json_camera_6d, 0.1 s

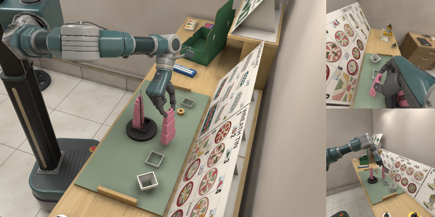R 19 7 1014, 30 85 44, -63 52 -58, 15, tips 15 25 124, 15 67 125, 6 44 65, -10 41 58, -21 40 52. Base. Camera 891, 3 -73 -68
{"arm": {"position": [0.019, 0.007, 1.014], "rotation": [0.716, 0.103, -0.690, -0.630, 0.519, -0.577], "gripper": 0.015, "thumb": [0.015, 0.025, 0.124], "index": [0.015, 0.067, 0.125], "middle": [0.006, 0.044, 0.065], "ring": [-0.010, 0.041, 0.058], "little": [-0.021, 0.040, 0.052]}, "base": [0.000, 0.000, 0.000]}

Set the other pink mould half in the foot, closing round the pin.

{"arm": {"position": [-0.004, -0.021, 1.017], "rotation": [0.778, 0.037, -0.627, -0.531, 0.572, -0.625], "gripper": 0.001, "thumb": [0.016, 0.039, 0.120], "index": [0.017, 0.054, 0.121], "middle": [0.006, 0.044, 0.064], "ring": [-0.010, 0.041, 0.057], "little": [-0.021, 0.041, 0.051]}, "base": [0.000, 0.000, 0.000]}
